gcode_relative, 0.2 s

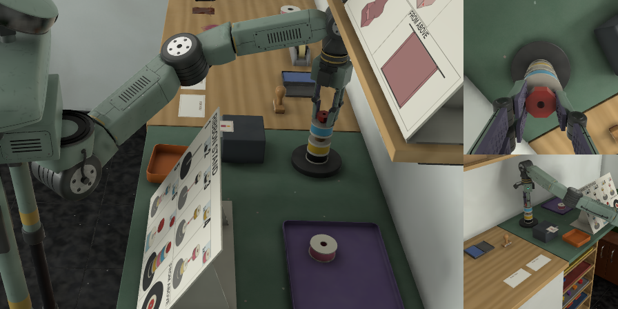R 842 121 154, 0 0 -100, -71 70 0, 32. Base. Camera 339 -1027 910, 19 79 -59, 98 -19 5

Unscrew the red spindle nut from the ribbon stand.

G91 G1 X0.0 Y0.0 Z0.0 A-0.1 B0.4 C24.7 S0.1
